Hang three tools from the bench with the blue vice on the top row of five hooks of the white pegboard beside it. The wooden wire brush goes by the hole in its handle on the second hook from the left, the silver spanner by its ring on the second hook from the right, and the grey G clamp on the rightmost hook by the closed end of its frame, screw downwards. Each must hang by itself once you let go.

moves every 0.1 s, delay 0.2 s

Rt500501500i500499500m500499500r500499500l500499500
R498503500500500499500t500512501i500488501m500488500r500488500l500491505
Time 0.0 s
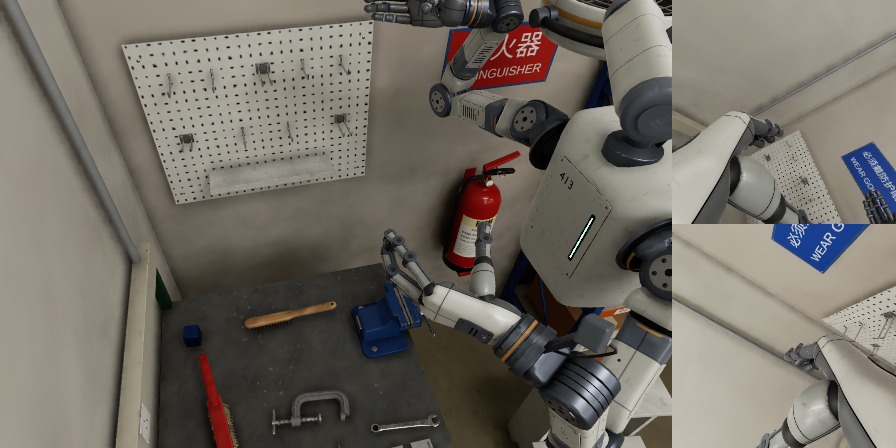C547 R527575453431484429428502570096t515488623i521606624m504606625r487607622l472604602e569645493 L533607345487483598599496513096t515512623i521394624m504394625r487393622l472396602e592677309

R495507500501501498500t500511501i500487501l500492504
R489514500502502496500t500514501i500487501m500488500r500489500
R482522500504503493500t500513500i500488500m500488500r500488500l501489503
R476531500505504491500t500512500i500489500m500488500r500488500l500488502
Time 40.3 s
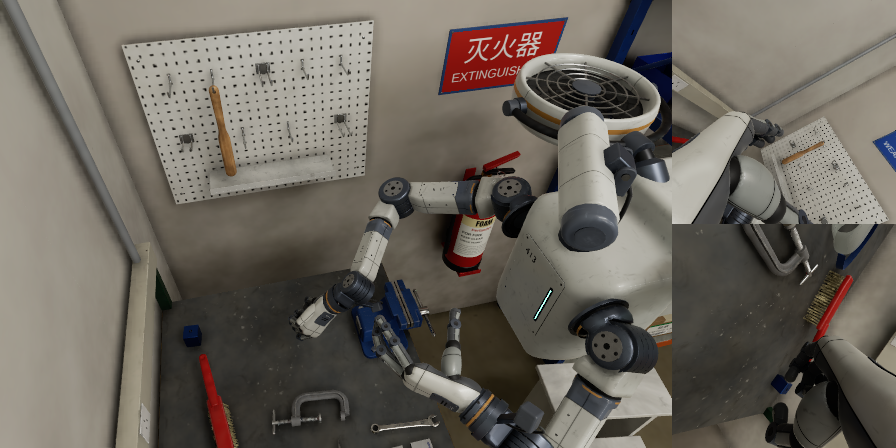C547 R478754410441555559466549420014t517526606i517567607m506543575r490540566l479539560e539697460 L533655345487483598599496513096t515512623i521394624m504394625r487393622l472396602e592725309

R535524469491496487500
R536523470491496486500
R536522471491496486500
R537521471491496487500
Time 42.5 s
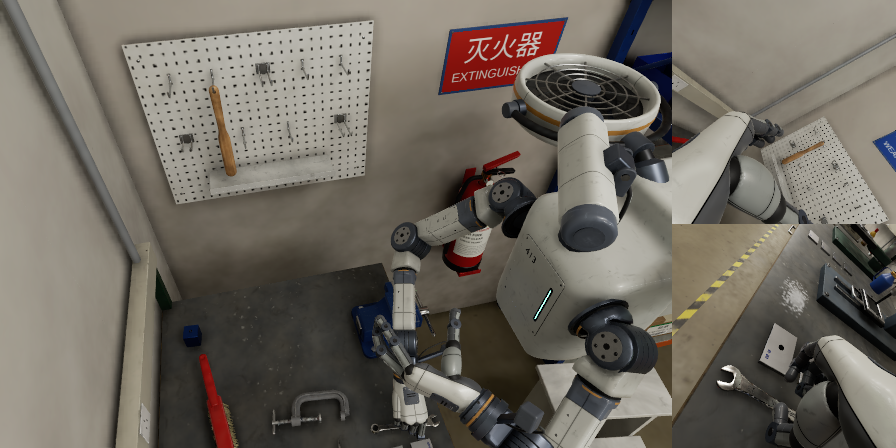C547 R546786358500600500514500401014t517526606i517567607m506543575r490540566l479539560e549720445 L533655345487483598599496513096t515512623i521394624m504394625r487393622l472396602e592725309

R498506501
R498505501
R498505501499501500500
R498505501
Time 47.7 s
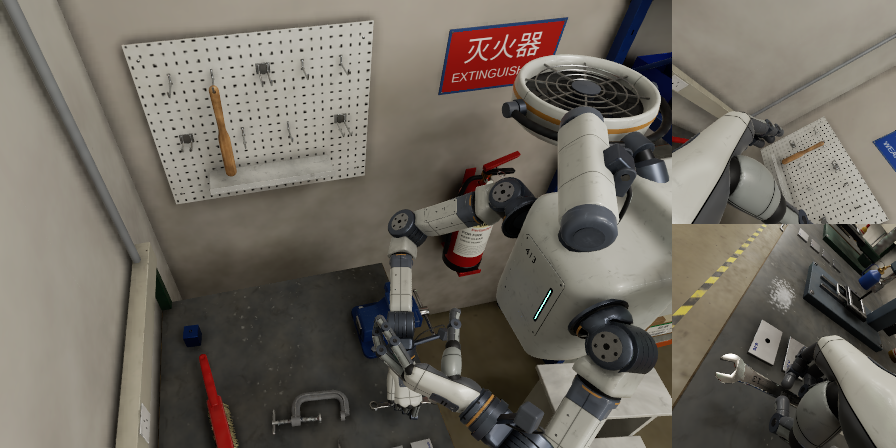C547 R542774365498600502509502400002t517534606i519557607m506545565r490541558l478542552e547715453 L533655345487483598599496513096t515512623i521394624m504394625r487393622l472396602e592725309

R486465536505505504500
R487465536505505504500
R487464537505505503500
R487465537505504503500
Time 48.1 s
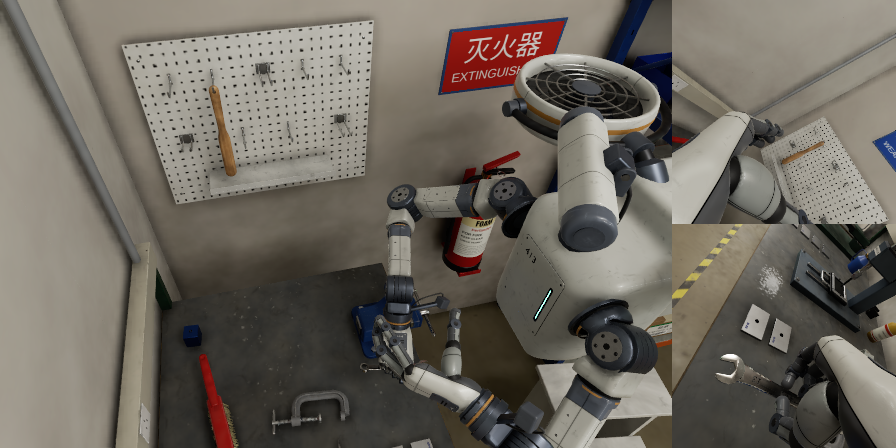C547 R536759381492599509501509400002t517534606i519556607m506545565r490541558l478542552e546705466 L533655345487483598599496513096t515512623i521394624m504394625r487393622l472396602e592725309

R487464537505504503500
R488465535505504503500
R487465535505505503500
R487466535505505503500
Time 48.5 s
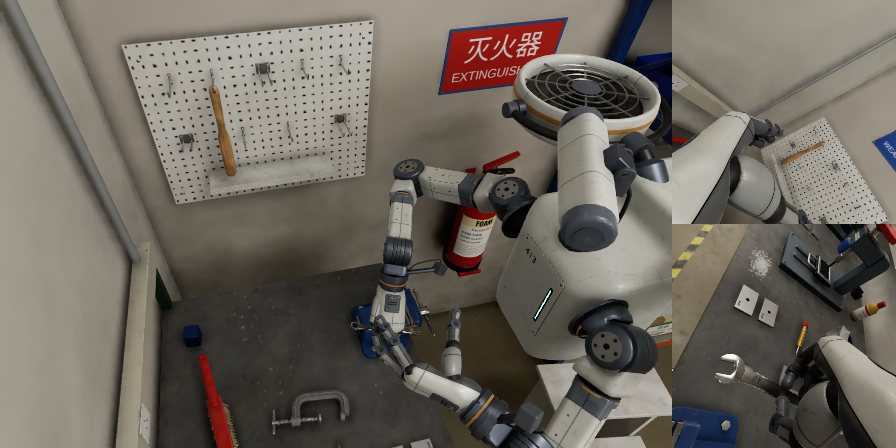C547 R530743397488598516494515401002t517534607i519556607m506545565r490541558l478542552e550694478 L533655345487483598599496513096t515512623i521394624m504394625r487393622l472396602e592725309

R488466535505504503500
R488465535505504503500
R488464536504504503500
R488464536504504503500
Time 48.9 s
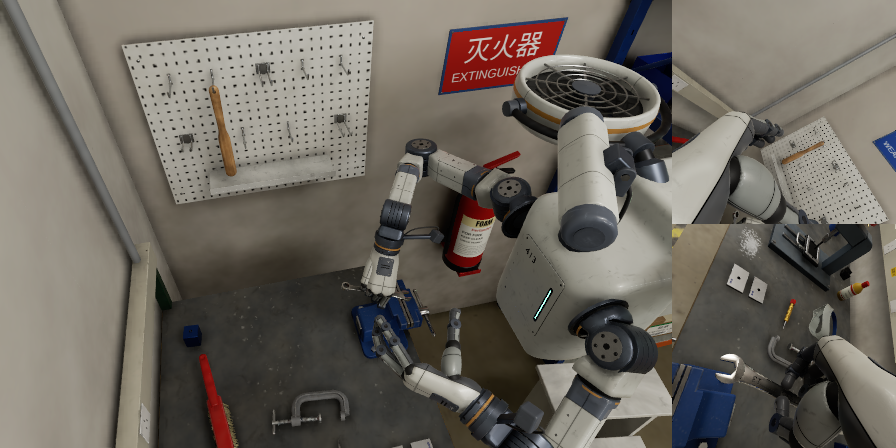C547 R525727413484596523486521403002t517534607i519556607m506545565r490541558l478542552e556684487 L533655345487483598599496513096t515512623i521394624m504394625r487393622l472396602e592725309

R488465535505505503500
R488463536505505504500
R489464536505504504500
R489464536505505503500t501503498i500498500r500501500
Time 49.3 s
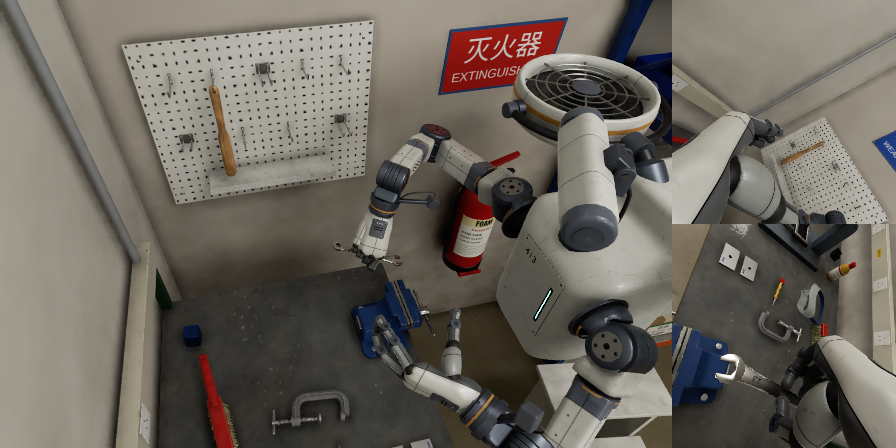C547 R519711429481593530478526406002t517534607i519556607m506545565r490541558l478542552e563678493 L533655345487483598599496513096t515512623i521394624m504394625r487393622l472396602e592725309

R489463536505505503500
R489462536505505503500
R489464535505504504500
R489463535505504504500e498492498
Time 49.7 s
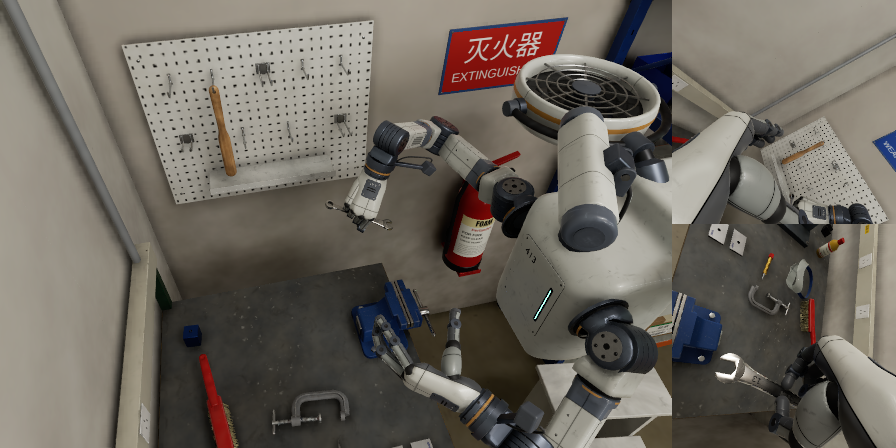C547 R515694446478590537470530410002t518534607i519557608m506545565r490542558l478542552e566674495 L533655345487483598599496513096t515512623i521394624m504394625r487393622l472396602e592725309

R490463535504505503500
R490463535504505503500
R490464535505504504500
R491465532505504504500e494482494
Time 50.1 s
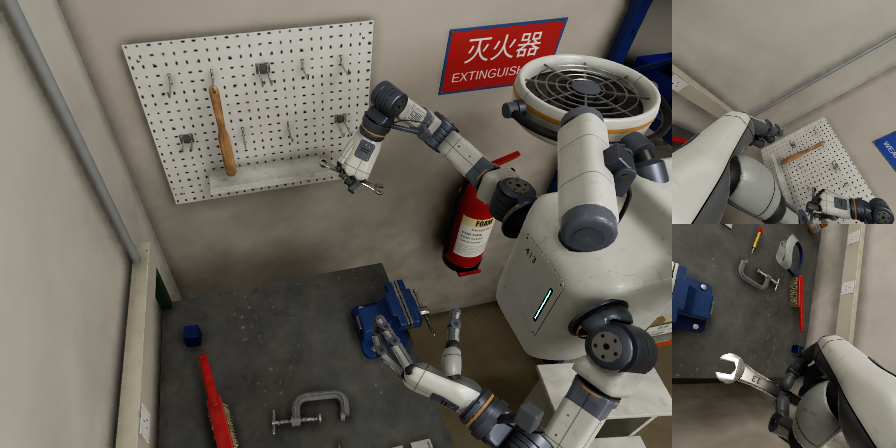C547 R510678462476587544462533414002t518534606i519557608m506545565r490542558l478542552e565670494 L533655345487483598599496513096t515512623i521394624m504394625r487393622l472396602e592725309

R492467530505504503500e500475496
R492467530504504503500e503473496
R491465532504504504500e503472494
R491463534505504504500e500470490
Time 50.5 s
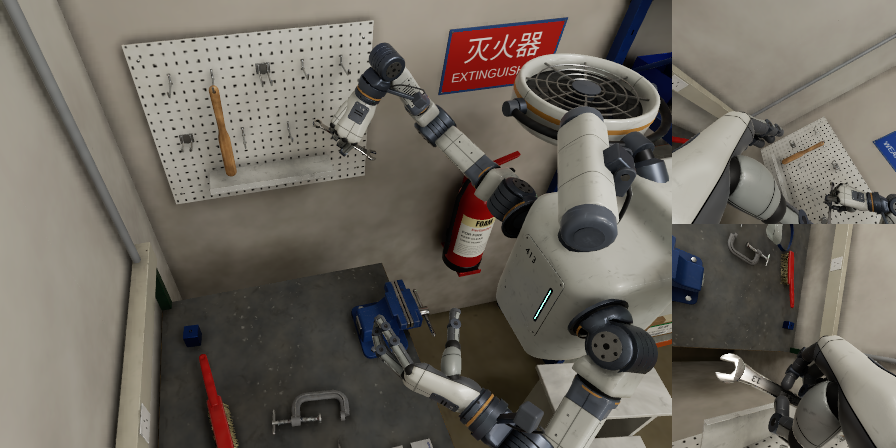C547 R506663477475583550456537418002t518534606i519557608m506545565r490542558l478542552e562663491 L533655345487483598599496513096t515512623i521394624m504394625r487393622l472396602e592725309

R493465531505504504500e499472488
R494470526504503503500t501505498i501496499e498476487
R495478519503502503500
R497487510502502502500
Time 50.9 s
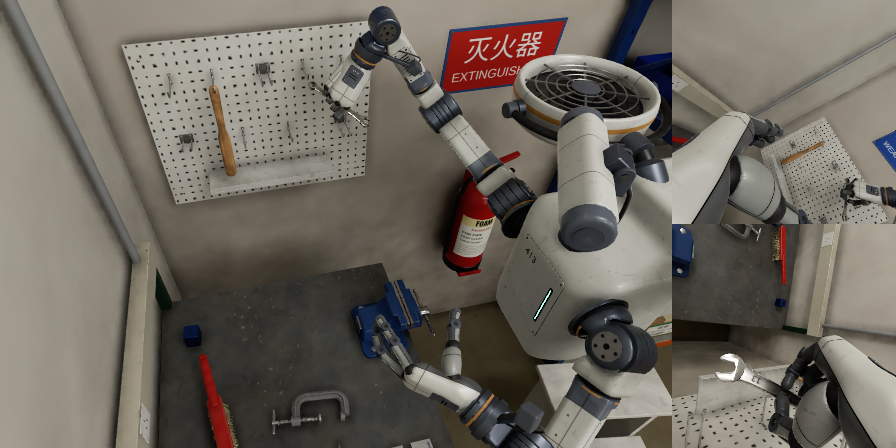C547 R503648491475579556449539423002t518534606i519557608m506545565r490542558l478542552e563651487 L533655345487483598599496513096t515512623i521394624m504394625r487393622l472396602e592725309

R498494505
R499498501
hold
hold
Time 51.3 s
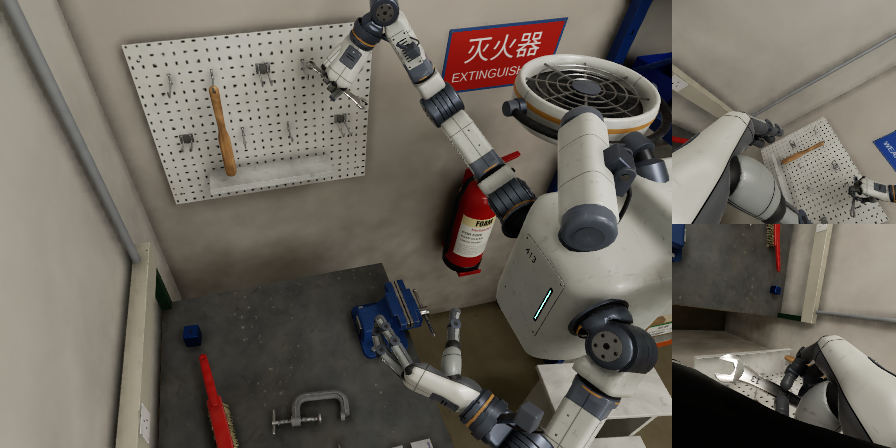C547 R502641497475577558446539425002t518534607i519556608m506545565r490542558l478542552e562645484 L533655345487483598599496513096t515512623i521394624m504394625r487393622l472396602e592725309

R500502501501501500500
R499505502501502499500
R498508504501503498500
R497510505502504498500
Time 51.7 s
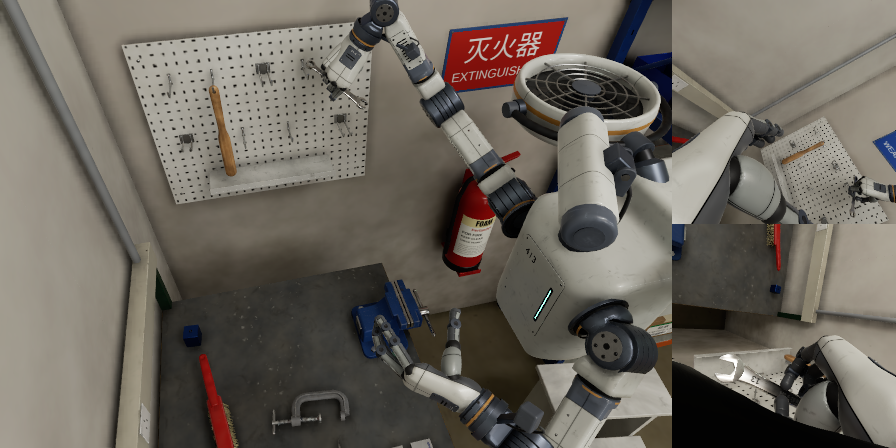C547 R502641497475576559446540426002t518534607i519556608m506545565r490542558l478542552e562645484 L533655345487483598599496513096t515512623i521394624m504394625r487393622l472396602e592725309

R497511506502505498500
R498511505502505498500
R498508504502503499500
R499505503501502500500
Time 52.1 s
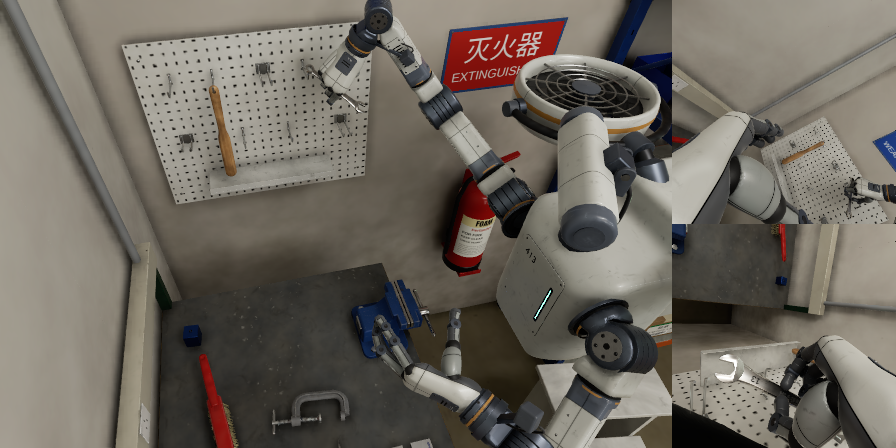C547 R501646499481576562443543430002t518534607i519556608m506545565r490542558l478542552e561647485 L533655345487483598599496513096t515512623i521394624m504394625r487393622l472396602e592725309

R499503502500502500500
hold
hold
hold
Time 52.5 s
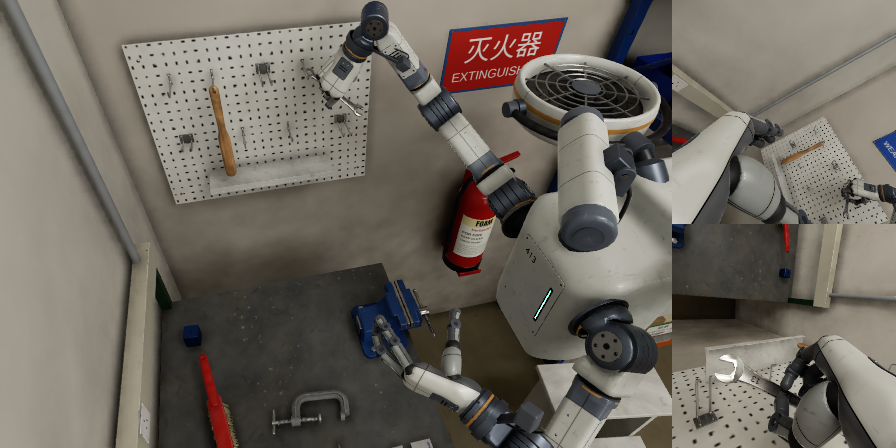C547 R500648501484575564440545433002t518534607i519556608m506545565r490542558l478542552e561649486 L533655345487483598599496513096t515512623i521394624m504394625r487393622l472396602e592725309

R501499499502501498500
R501498500503502497500
R500500501503502497500
R499503503503502497500
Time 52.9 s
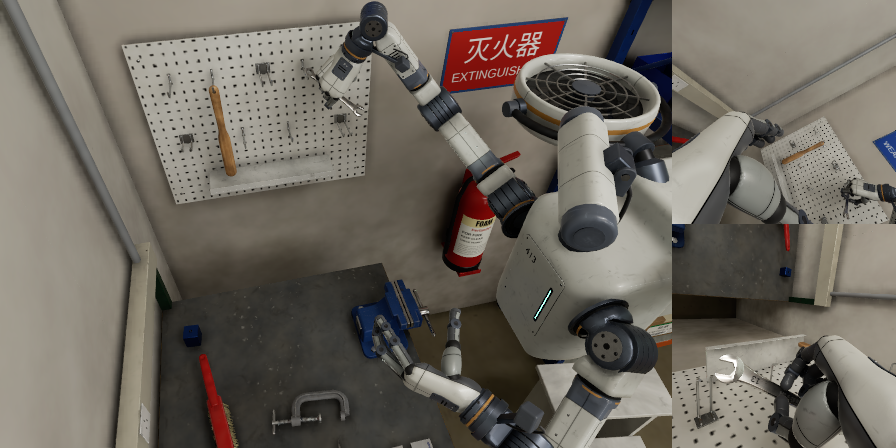C547 R501648501486574565440546435002t518534607i519556608m506545565r490542558l478542552e561649485 L533655345487483598599496513096t515512623i521394624m504394625r487393622l472396602e592725309

R499506504502501499500
R499508504
R499509504502500501500
R499509504503500502500
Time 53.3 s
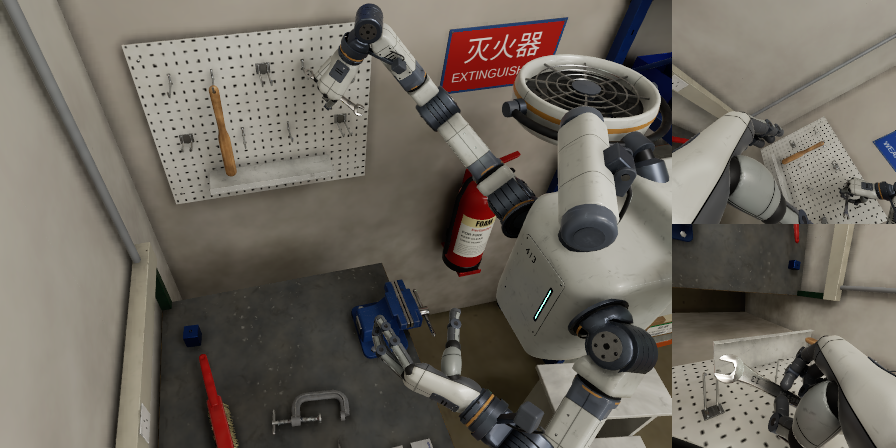C547 R500649502490572569440551438002t518534607i519556608m506545565r490542558l478542552e560648485 L533655345487483598599496513096t515512623i521394624m504394625r487393622l472396602e592725309

R499507504
R499505503501500501500
hold
hold
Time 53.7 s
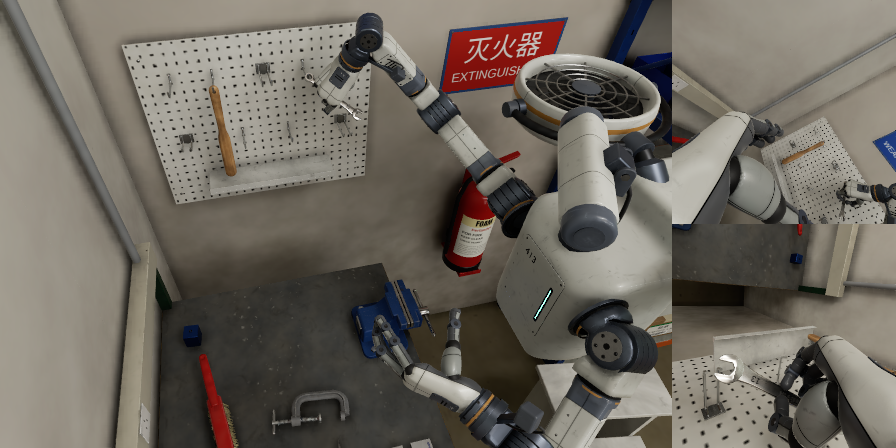C547 R500653504489570571439552440002t518534607i519556608m506545565r490542558l478542552e562652487 L533655345487483598599496513096t515512623i521394624m504394625r487393622l472396602e592725309

hold
R499502500502501503500
R497505501504502506500
R495509503506504509500
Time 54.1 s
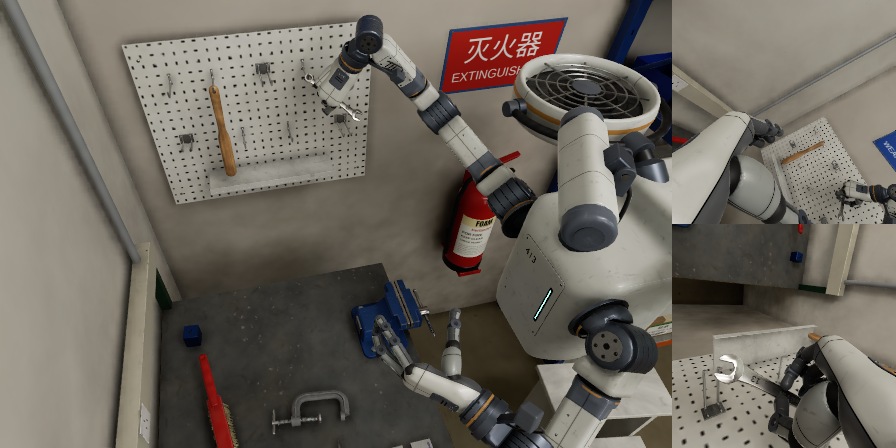C547 R500654504489569571439552440002t518534607i519556608m506545565r490542558l478542552e562653488 L533655345487483598599496513096t515512623i521394624m504394625r487393622l472396602e592725309

R494512503507505512500
R493512504507505513500
R492511504507504514500
R491511504506504515500
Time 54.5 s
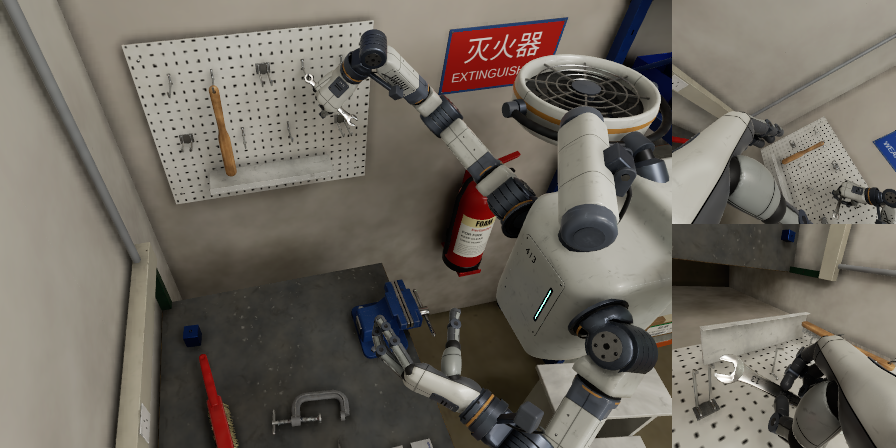C547 R497657506484561578429548448002t518534607i519556608m506545565r490542558l478542552e566659492 L533655345487483598599496513096t515512623i521394624m504394625r487393622l472396602e592725309

R490510504505504515500
R489508505505504515500
R489507505505504515500
R489507505505504516500
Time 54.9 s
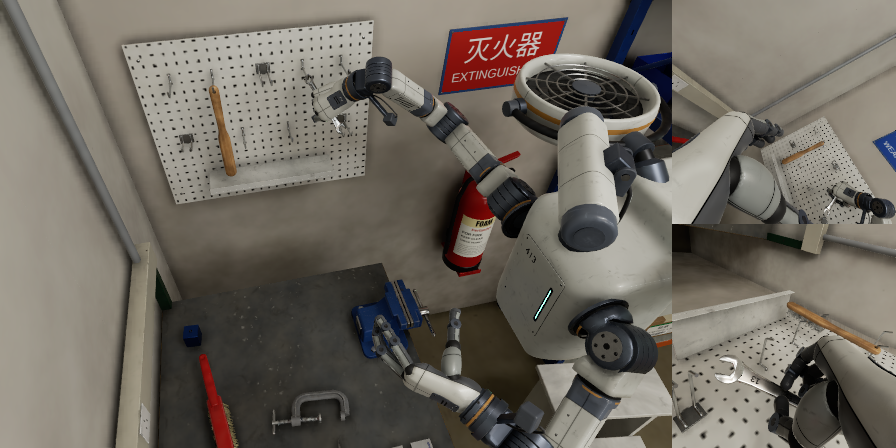C547 R493661508478549584416535458002t518534607i519556608m506545565r490542558l478542552e571666496 L533655345487483598599496513096t515512623i521394624m504394625r487393622l472396602e592725309

R489507505504503515500
R491505505503503511500
R495503503502502507500
R497502501501501504500
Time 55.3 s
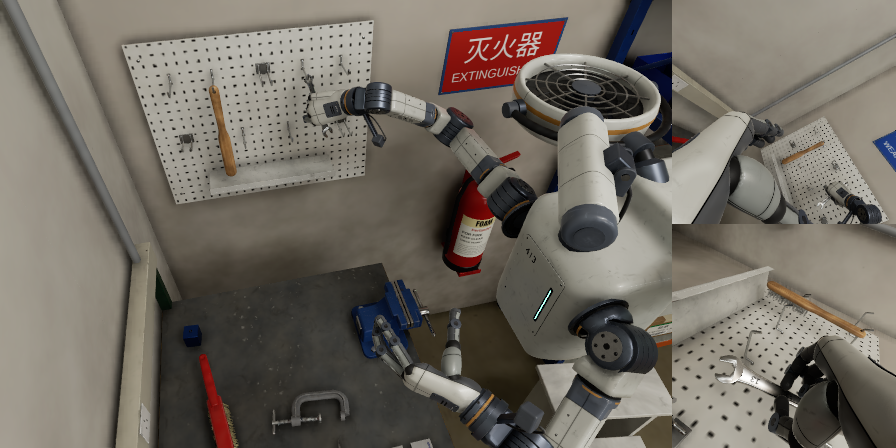C547 R488663510473537589408517465002t518534607i519556608m506545565r490542558l478542552e576671499 L533655345487483598599496513096t515512623i521394624m504394625r487393622l472396602e592725309

hold
hold
hold
Rt501502499i500498499
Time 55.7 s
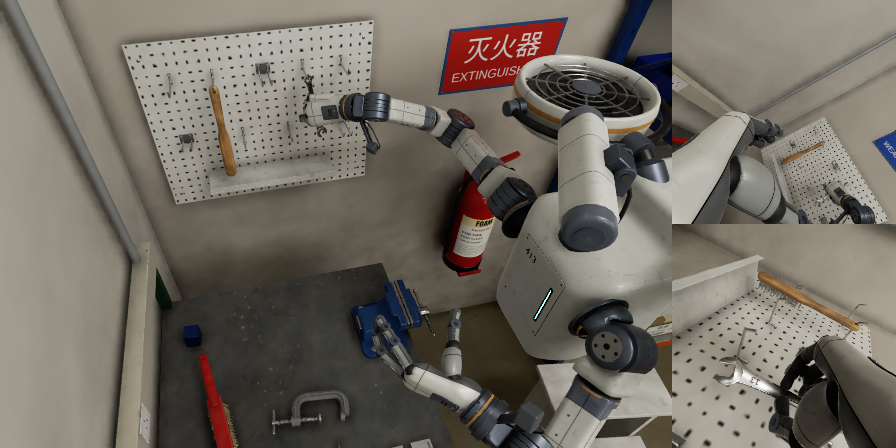C547 R486664511473533590406511468002t518534607i519556608m506545565r490542558l478542552e576672499 L533655345487483598599496513096t515512623i521394624m504394625r487393622l472396602e592725309

Rt501500500i500499500
Rt500498500i500502500
Rt500495501i500505500
Rt499490499i499513499m500499502r500500502l500500501
Rt499493499m500499505r500500503l500498504
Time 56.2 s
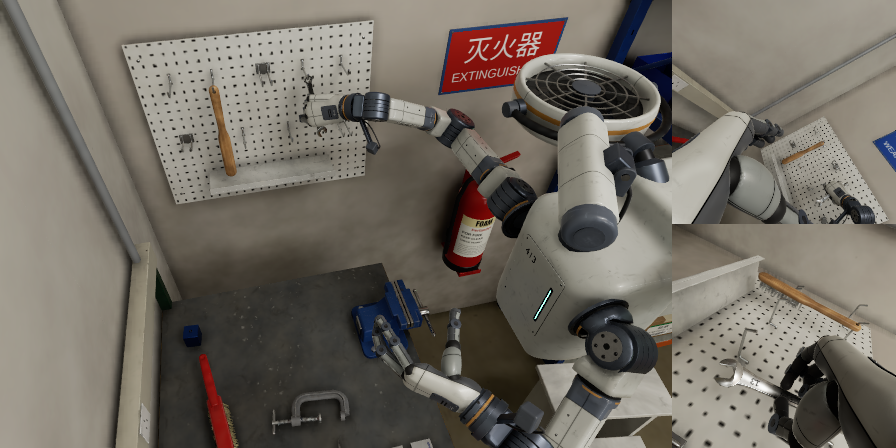C547 R486664511473534590406512468003t518532607i519557608m506545565r490542558l478542552e576672499 L533655345487483598599496513096t515512623i521394624m504394625r487393622l472396602e592725309

Rt499497499i498507500m500499507r500499504l500499503
Ri499501500m500500506r499500504l501498505
R501500499m500500504r500500502l501499504
R501499497m500500503r500500502l501499503
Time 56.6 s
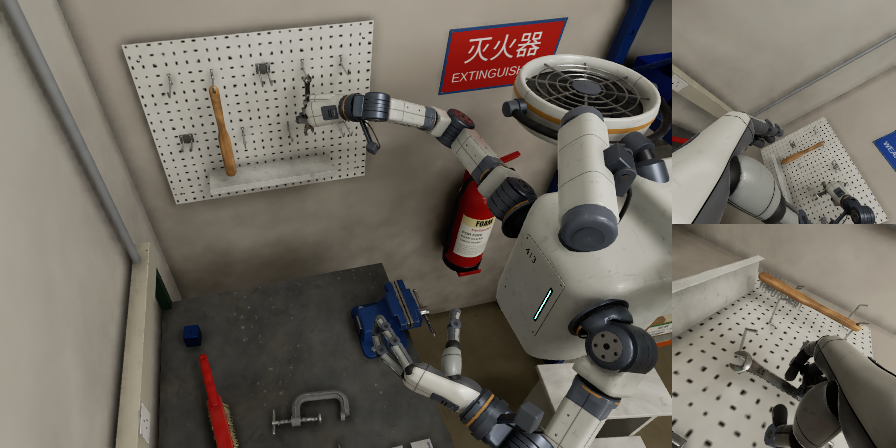C547 R486664511473533590406512467016t517525606i517569608m506543571r490542561l478540555e576672499 L533655345487483598599496513096t515512623i521394624m504394625r487393622l472396602e592725309

R502498492r500500502l500500502
R504497485
R506496479501500500500r500499501
R507496474r500499501
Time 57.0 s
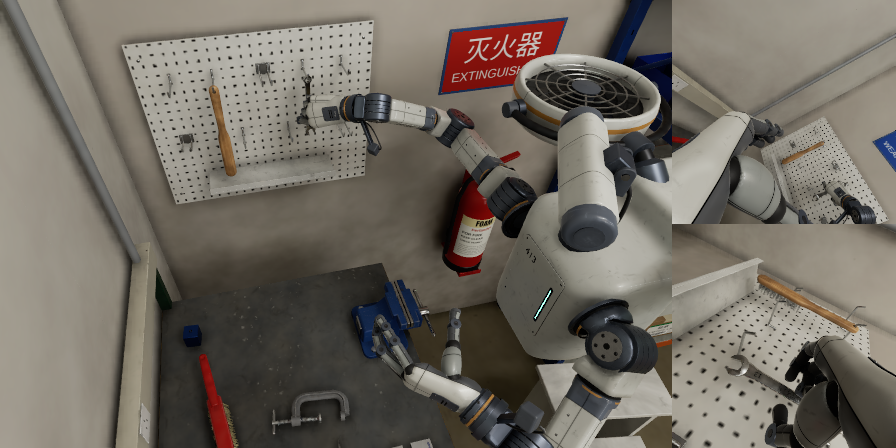C547 R487664509473534590406511468015t517525606i517568608m506543574r490542564l479539559e576672499 L533655345487483598599496513096t515512623i521394624m504394625r487393622l472396602e592725309

R506496476500500500500
R504497483r500499501
R503498490
hold
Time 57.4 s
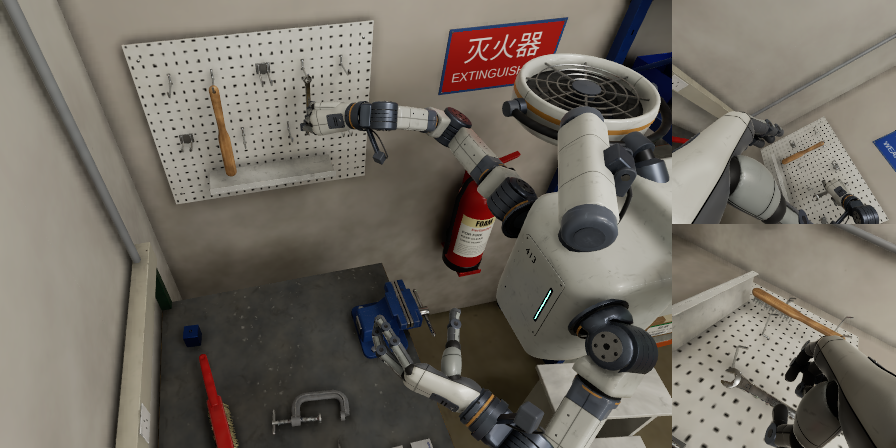C547 R490662499472533590406511467015t517525606i517568608m506543574r490541565l478539560e574670498 L533655345487483598599496513096t515512623i521394624m504394625r487393622l472396602e592725309

R500500500
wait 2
Rt500499501i500501502m500500501
Rt501494509i499509511m499501512r500499505l501499501
Rt501481516i500523517m498512532r499501525l502497513
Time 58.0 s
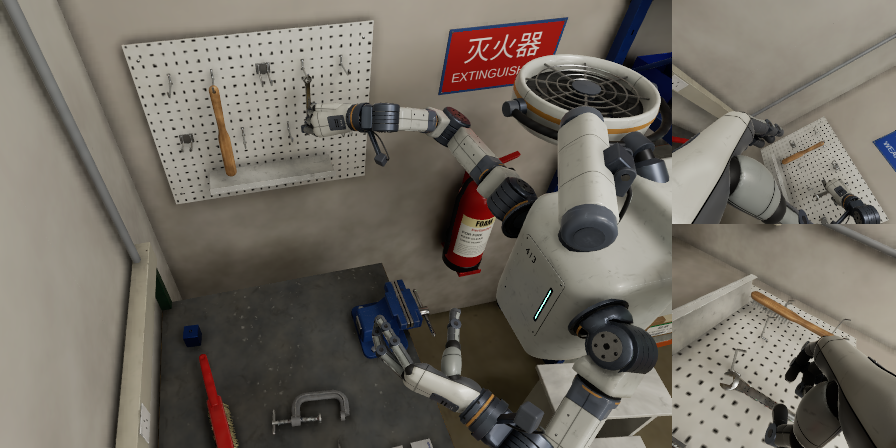C547 R490662497473533590406511467015t517525606i517568608m506543574r490540566l478539560e573670498 L533655345487483598599496513096t515512623i521394624m504394625r487393622l472396602e592725309

Rt500471515i502530513m498542546r497526550l499509538
Rt500471508i504523506m499554538r497556549l493541546
Rt499481501i504511501m500544517r499559528l491562529
Rt498491499i503506499m500527502r500541506l494554505
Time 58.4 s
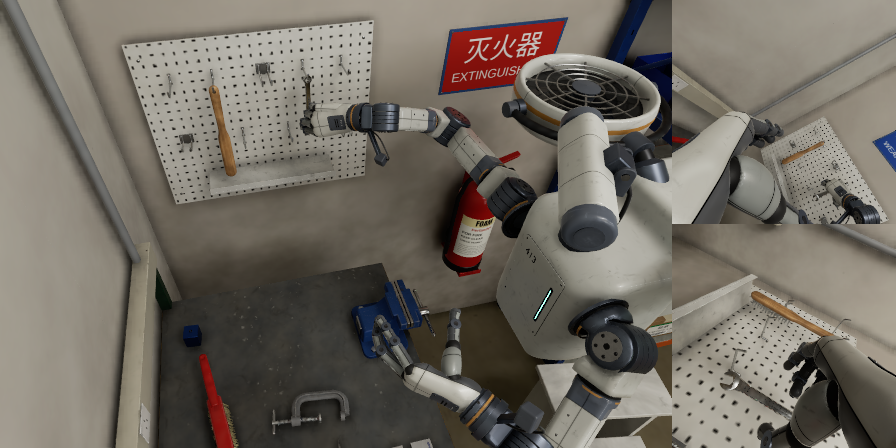C547 R490662497473533590406511467065t517502624i518597625m504567618r489550607l480540588e573670498 L533655345487483598599496513096t515512623i521394624m504394625r487393622l472396602e592725309

Ri501503499m500513499r500519498l499527494
Rr500509499l501511495
Rm500502500
R499502498t499503501i500499500m500498500r500499500l500502499
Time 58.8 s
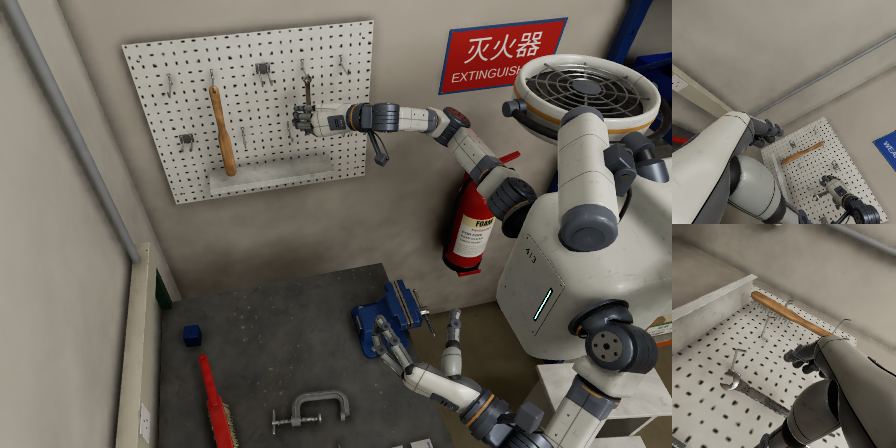C547 R490662497473533590406511467096t516488623i521603625m504604625r488603622l471600605e573670498 L533655345487483598599496513096t515512623i521394624m504394625r487393622l472396602e592725309

R497506494499498499500t499502501i500501500m500498500r500498500
R494513487497496497500t500501500
R491521479496495495500
R489527472495493493500
